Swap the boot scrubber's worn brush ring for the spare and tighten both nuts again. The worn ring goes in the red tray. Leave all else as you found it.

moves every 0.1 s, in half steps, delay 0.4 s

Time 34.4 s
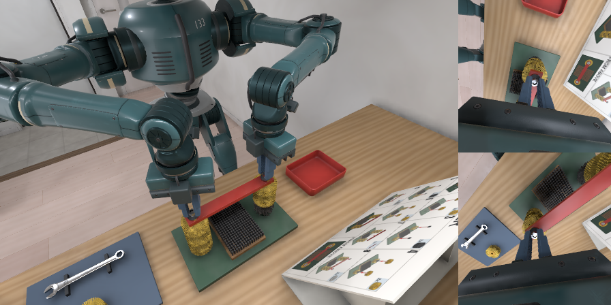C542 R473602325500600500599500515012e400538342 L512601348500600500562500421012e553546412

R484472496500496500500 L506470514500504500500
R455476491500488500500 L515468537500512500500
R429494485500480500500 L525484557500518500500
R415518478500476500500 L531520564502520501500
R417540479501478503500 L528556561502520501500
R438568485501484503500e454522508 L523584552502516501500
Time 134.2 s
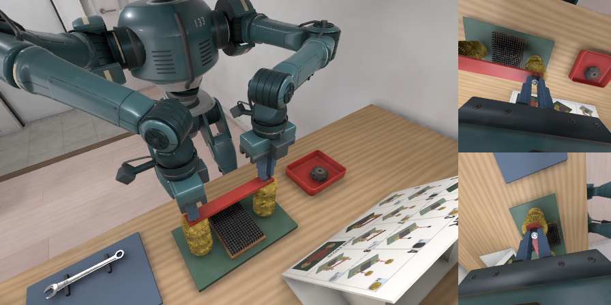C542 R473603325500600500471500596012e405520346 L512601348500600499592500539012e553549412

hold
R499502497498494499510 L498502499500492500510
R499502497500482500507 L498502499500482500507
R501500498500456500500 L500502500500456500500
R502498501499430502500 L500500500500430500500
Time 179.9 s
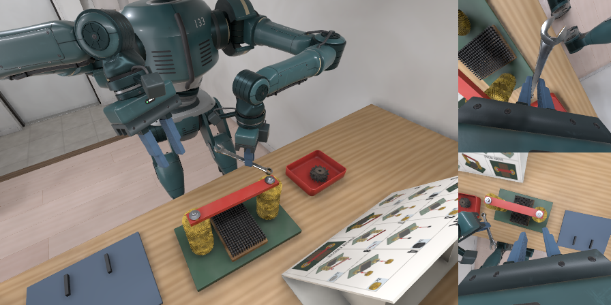C542 R467573335528594481445500416032e378530347 L504609369495600501528501596012e561557420

R507488508492474476500 L482462496505482534500
R507486508493474474500 L485466490504482533500
R507486508493472474500 L486470488501480534500
R506488510495472475500 L485472486499480533500
R505488512497474474500 L485472486499482533500
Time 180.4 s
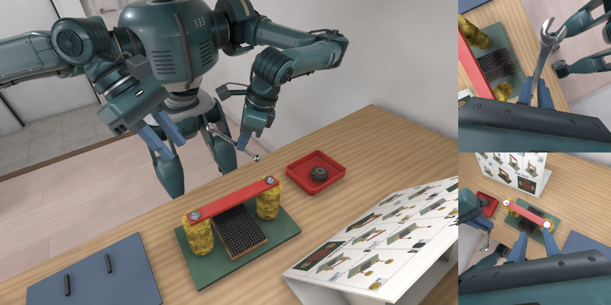C542 R470569337554582482469500405032e366536351 L497595370462592504510500599012e565559425

R505486512498474472500 L487470485499482533500
R505486512498474472500 L487470485496480534500
R505486512500472473500 L488470483495480533500
R505486512502472474500 L488470483495480533500
R504486511502474474500 L488470483492480534500e509522527
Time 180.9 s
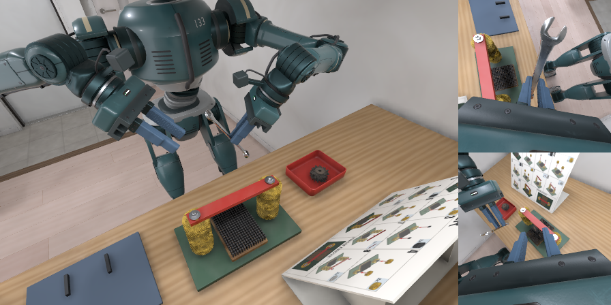C542 R471566340575566495493500400032e357543356 L494587366436577495493500600012e568565431

R503486513504474475500 L488470483492482534500
R504486515504474473500 L490468484491482531500
R503484513506474474500 L491468482490480533500
R502484514506472474500 L491468482488480532500
R505484516508472475500 L493470483488482530500
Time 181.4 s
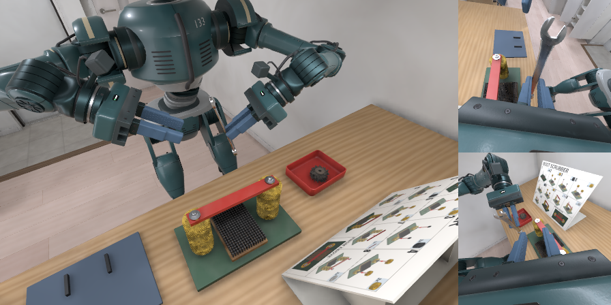C542 R472562343587547515517500401032e354549358 L491579362418553479475500597012e570571437

R522490524510474476500e524522483 L494472486489484526500
R539496530508478479500e537520476 L496476487489486521500
R547502532504486488500 L497482492492490516500
R543506526502496496500 L498490495495494511500
R526506515 L499494497496496507500
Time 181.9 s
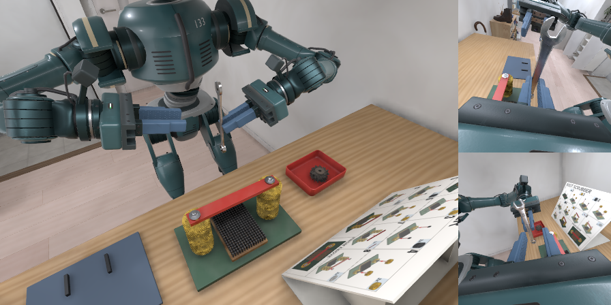C542 R474558348589524539540500408032e357555356 L489571357412527461459500591012e570579443

hold
hold
hold
hold
R514504512
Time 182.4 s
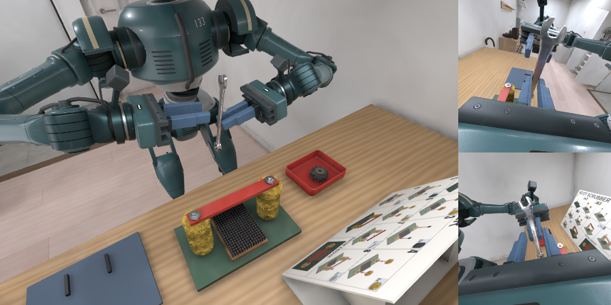C542 R483559353588518544545500411032e363558352 L488568356413517454454500589012e569582445

R530508521501498498500
R535508524
R529506519 L500500500
R526504515
R522506513
R516504508
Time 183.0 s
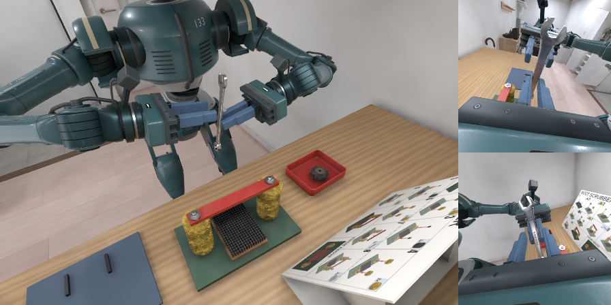C542 R487560356587517545546500411032e367559350 L488568356413517454454500589012e569582445

hold
hold
R500500500500500500468
hold
hold
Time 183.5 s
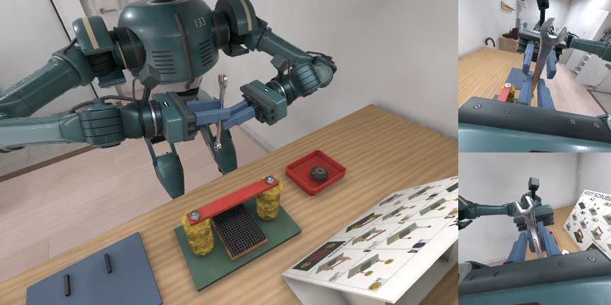C542 R492561359587517545546500411032e370559348 L488568356413517454454500589012e569582445

hold
hold
hold
hold
hold
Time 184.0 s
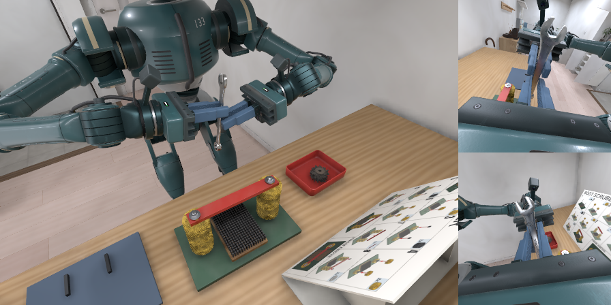C542 R492561359587517545546500411014e370559348 L488568356413517454454500589012e569582445

L500500500500500500523
hold
hold
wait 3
R489500495499500502500 L510498507
R473500482498500504500 L528494516
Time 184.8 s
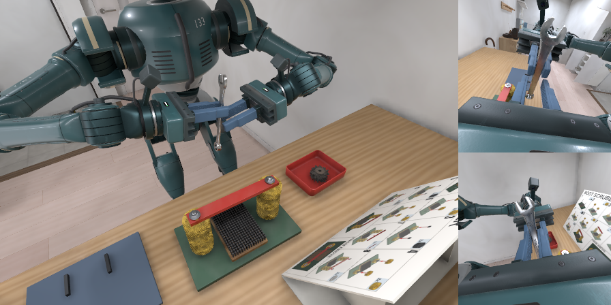C542 R492561359587517545546500411013e370559348 L488568356413517454454500589035e569582445

R460514464492496516500 L551494532504504493534
R455542446480490535500 L570496548510510480500
R455564433470488552500e517454488 L576502562516518463500
R456576427465486561500e534450481 L569514572523528445500
R456580422463484562500 L562522578525536428500
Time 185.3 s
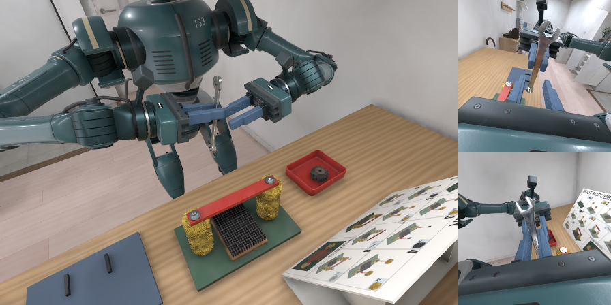C542 R487562355586523546547500412013e368558349 L494567359412519455455500589037e571581449

R455582420458484562500 L559524574524538420500
R453578419456486561500 L558522571518536419500
R453574419454486560500e559464485 L561520571513536419500
R453570419454484557500e557468488 L562516569509536419500
R454566417453484555500e556474490 L562514564503536419500e499430497
